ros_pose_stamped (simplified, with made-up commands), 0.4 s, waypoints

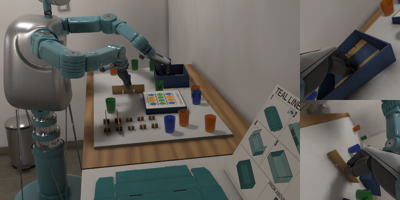R 436 -185 52, 29 0 -96, 7 100 2, 0, tips 16 41 124, 21 54 125, 5 54 125. L 639 -42 34, 8 0 -100, -99 9 -8, 0, tips 15 -41 124, 21 -50 125, 4 -49 125. Base. Camera 317 -1926 613, 12 93 -34, 99 -14 -3
right_pose: {position: {x: 0.4356, y: -0.1845, z: 0.0524}, orientation: {x: 0.036, y: 0.988, z: 0.004, w: 0.149}}
right_gripper: {position: 0.0000}
right_thumb: {thumb_x: 0.0155, thumb_y: 0.0408, thumb_z: 0.1245}
right_index: {index_x: 0.0214, index_y: 0.0537, index_z: 0.1253}
right_middle: {middle_x: 0.0046, middle_y: 0.0541, middle_z: 0.1248}
left_pose: {position: {x: 0.6385, y: -0.0423, z: 0.0343}, orientation: {x: -0.673, y: 0.738, z: -0.027, w: 0.031}}
left_gripper: {position: 0.0000}
left_thumb: {thumb_x: 0.0148, thumb_y: -0.0414, thumb_z: 0.1241}
left_index: {index_x: 0.0211, index_y: -0.0504, index_z: 0.1254}
left_middle: {middle_x: 0.0040, middle_y: -0.0493, middle_z: 0.1246}
base: {forward: 0.0000, left: 0.0000, turn_left: 0.000}

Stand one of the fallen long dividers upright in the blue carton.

right_pose: {position: {x: 0.4355, y: -0.1846, z: 0.0523}, orientation: {x: 0.036, y: 0.988, z: 0.004, w: 0.149}}
right_gripper: {position: 0.0026}
right_thumb: {thumb_x: 0.0154, thumb_y: 0.0376, thumb_z: 0.1248}
right_index: {index_x: 0.0215, index_y: 0.0566, index_z: 0.1255}
right_middle: {middle_x: 0.0045, middle_y: 0.0567, middle_z: 0.1253}
left_pose: {position: {x: 0.6385, y: -0.0422, z: 0.0344}, orientation: {x: -0.674, y: 0.738, z: -0.027, w: 0.030}}
left_thumb: {thumb_x: 0.0150, thumb_y: -0.0443, thumb_z: 0.1235}
left_index: {index_x: 0.0213, index_y: -0.0476, index_z: 0.1247}
left_middle: {middle_x: 0.0041, middle_y: -0.0481, middle_z: 0.1240}
